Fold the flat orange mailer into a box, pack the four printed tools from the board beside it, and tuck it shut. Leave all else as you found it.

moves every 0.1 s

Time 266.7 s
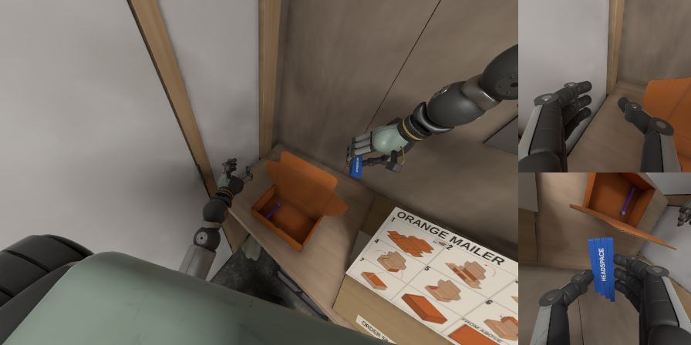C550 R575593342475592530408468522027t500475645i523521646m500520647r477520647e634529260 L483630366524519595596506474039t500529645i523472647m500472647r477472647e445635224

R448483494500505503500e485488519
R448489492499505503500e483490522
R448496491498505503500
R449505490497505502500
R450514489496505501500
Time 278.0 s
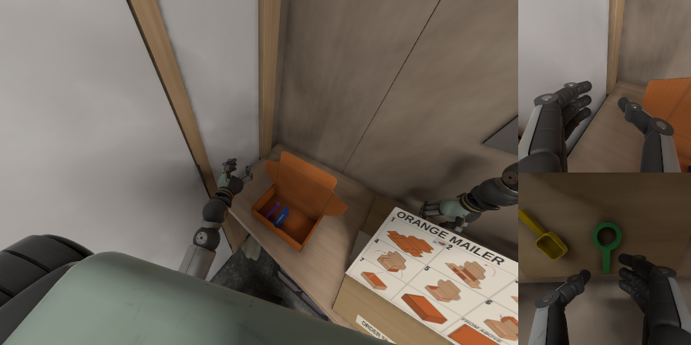C550 R669657322507599510419500558042t500470645i523529647m500529647r477529647e641551252 L483630366524519595596506474039t500529645i523472647m500472647r477472647e445635224

R501509505500502500500t500503500i500497500m500497500r500497500
R503518510500505500500t500503499i500499500m500499500r500499500
R504522512500506500500t500507498i500497499m500497499r500496499
R505522512501505500500t500502500i500498500m500498500r500498500
R503521507501503499500t500503500i500498500m500498500r500498500
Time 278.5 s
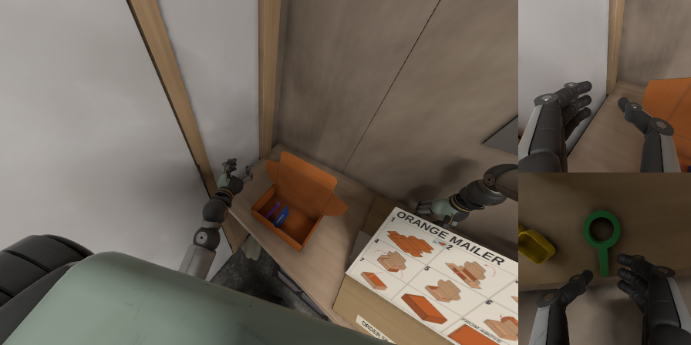C550 R672666327507599509423499564035t500474644i523526646m500527646r477526646e637558260 L483630366524519595596506474039t500529645i523472647m500472647r477472647e445635224

R501518502500501499500t500499501i500500501m500500501
R500513500i500499500m500499500
R500509500
hold
hold
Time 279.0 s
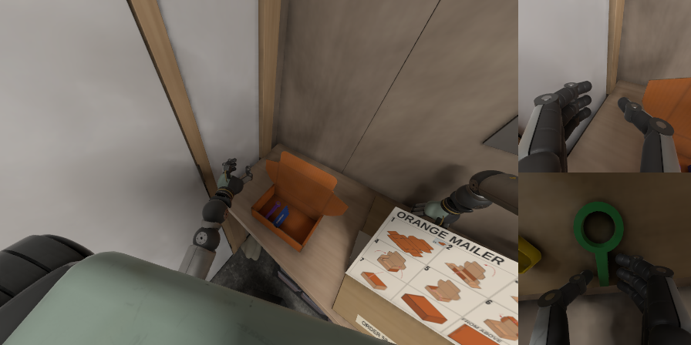C550 R673673328508599509424500565034t500473645i523525646m500526646r477526646e634563264 L483630366524519595596506474039t500529645i523472647m500472647r477472647e445635224

R499500499i500501501
Rt500502500i500500501m500499500r500499500
Rt500505500i500497501m500495500r500496500
Ri500496501r500496500
Rt500505500m500495500r500496500
Rt500505500i500495500m500495500r500496500
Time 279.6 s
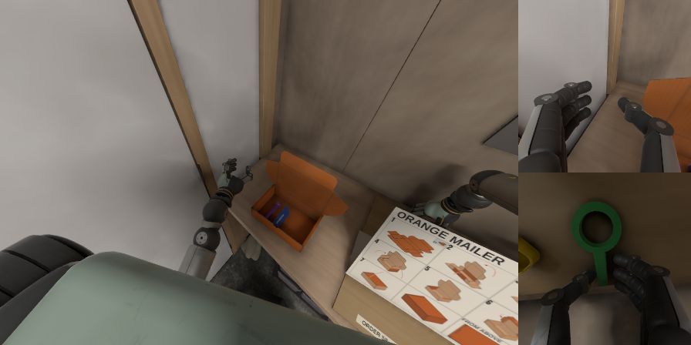C550 R673673328507599509424500565024t500478645i523522647m500520646r477521646e634563264 L483630366524519595596506474039t500529645i523472647m500472647r477472647e445636224

Rt500505500i500495500m500496500r500496500
Rt500505500i500495500m500495500r500496500
Rt500505500i500495500m500495500r500496500
Rt500505500i500495500m500495500r500496500
Rt500502500i500495500m500495500r500496500
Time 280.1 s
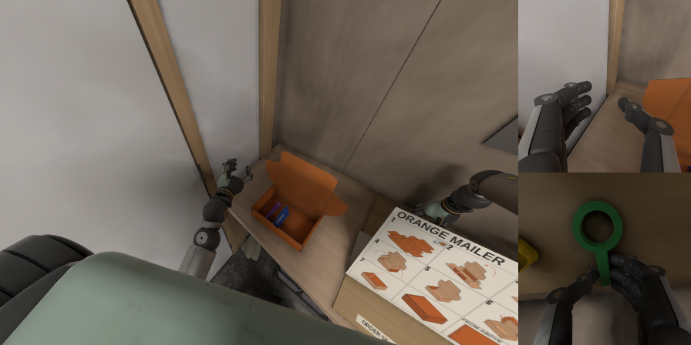C550 R673673328507599509424500565013t500484645i523516646m500515647r477516647e634563264 L483630366524519595596506474039t500529645i523472647m500472647r477472647e445635224

Rt500499500i500495500m500501500r500495500
Ri500495500r500501500
Rt500500499i500495500r500501500
Ri500498501
Rt500506498i500499499m500497499r500496499
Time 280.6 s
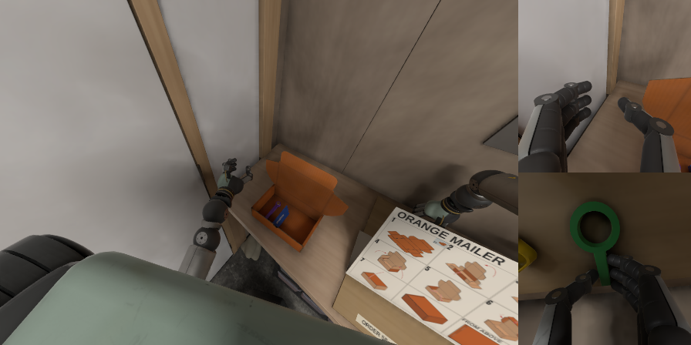C550 R673673328508599509424500565016t500482645i523512647m500516647r477516647e634563264 L483630366524519595596506474039t500529645i523472647m500472647r477472647e445635224

Rt500511496i500497498m500494498r500493498
Rt500514495i500495498m500492498r500492498
Ri500494498
Rm500494498r500493498
hold
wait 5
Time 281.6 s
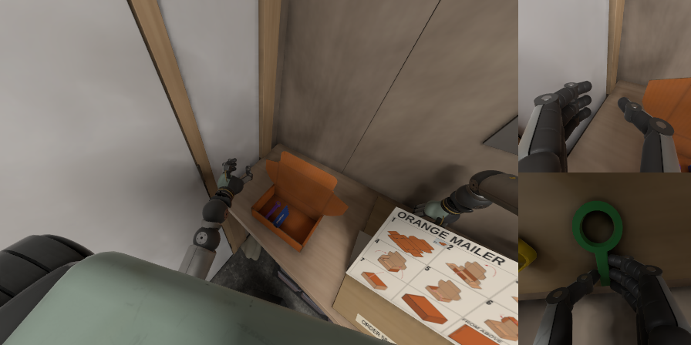C550 R673673328508599509424500565011t500485645i523513646m500514646r477514647e634563264 L483630366524519595596506474039t500529645i523472647m500472647r477472647e445635224

R499497498
R499494498
R498488498
R497482498
R496477497
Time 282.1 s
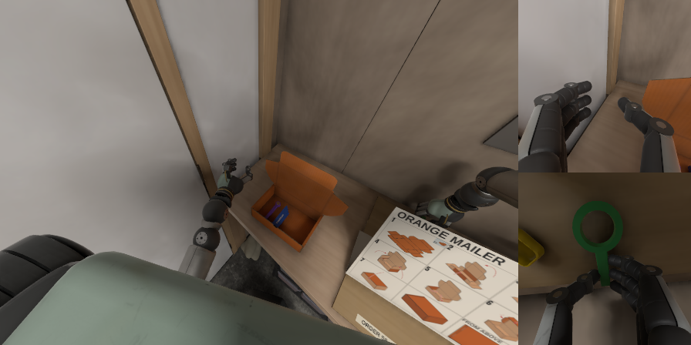C550 R672668327508599509424500565011t500485645i523513646m500514646r477514647e635560262 L483630366524519595596506474039t500529645i523472647m500472647r477472647e445635224

R496474497
R497483498
hold
R499499499
hold
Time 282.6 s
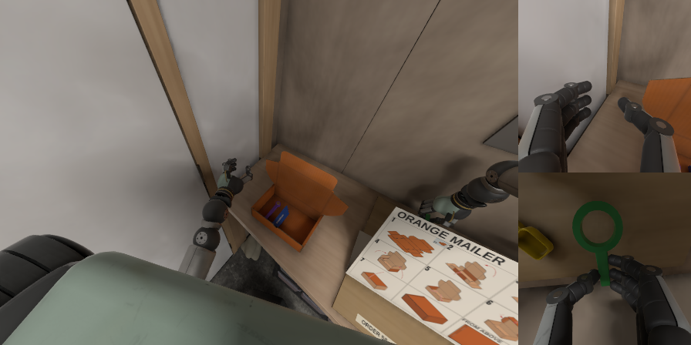C550 R672662327508599509424500565011t500485645i523513646m500514646r477514647e637556259 L483630366524519595596506474039t500529645i523472647m500472647r477472647e445636224

R498496500
R492484502502500503500
R484472504505500505500e507484487
R476463506506501506500
R469458509507501506500
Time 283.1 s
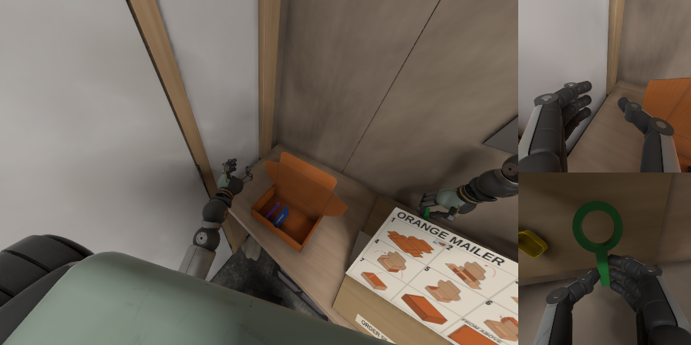C550 R664650330501599516425490565011t500485645i523513646m500514646r477514647e640551254 L483631366524519595596506474039t500529645i523472647m500472647r477472647e444635224

R466457510507501505500
R465459510506501504500
R464459510505501504500
R463460509505502505500
R463461508505502505500e501489492
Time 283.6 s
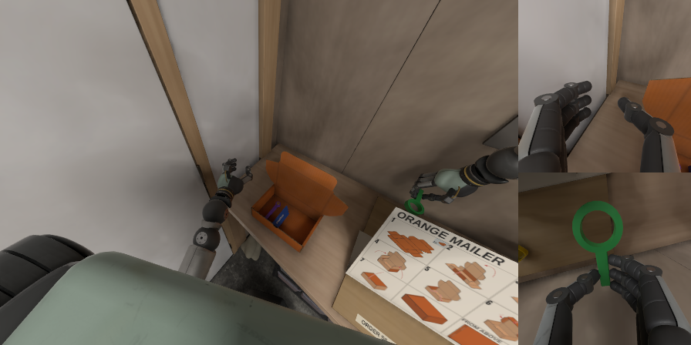C550 R647631335494596526428478565011t500485645i523513646m500514646r477514647e643544244 L483631366524519595596506474039t500529645i523472647m500472647r477472647e445635224

R461462507505501504500e500487494
R460463506505501504500
R459464506504502505500
R457466505503502505500
R456467505503501504500
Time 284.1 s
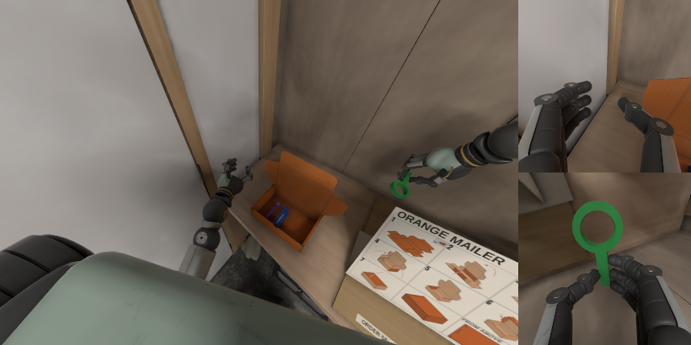C550 R623609339487593535433466565011t500485645i523513646m500514646r477514647e644539241 L483630366524519595596506474039t500529645i523472647m500472647r477472647e445636225

R455469504503501504500
R454470503503501504500
R452472501502500504500e495488509
R451475500501500504500e494486511
R450478499500500504500
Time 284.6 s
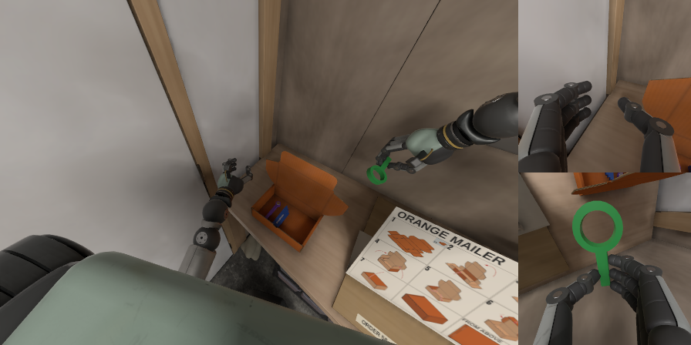C550 R598594341481590539436459565011t500485645i523513646m500514646r477514647e641533245 L483630366524519595596506474039t500529645i523472647m500472647r477472647e445636225

R449481497
R447485496499499502500
R447489495498499502500t500511496m500493497r500492497
R445494493497499501500e484485526
R446500492497498500500
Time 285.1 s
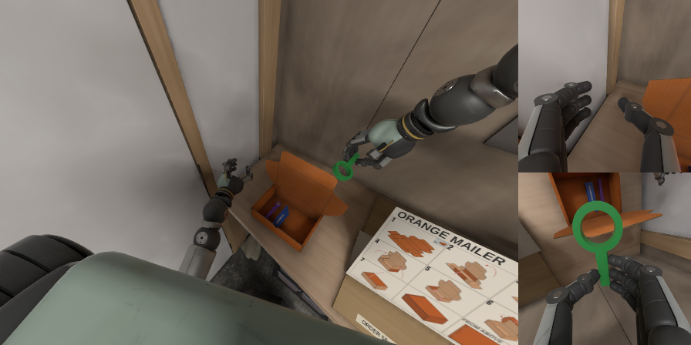C550 R572588339478591536437459565011t500484645i523513646m500513646r477514647e635526257 L483630366524519595596506474039t500529645i523472647m500472647r477472647e445635224

R447507490496497499500
R449514489495497498500
R454522489494496496500
R459531488492496494500e467498539
R468538489492496493500e466500536
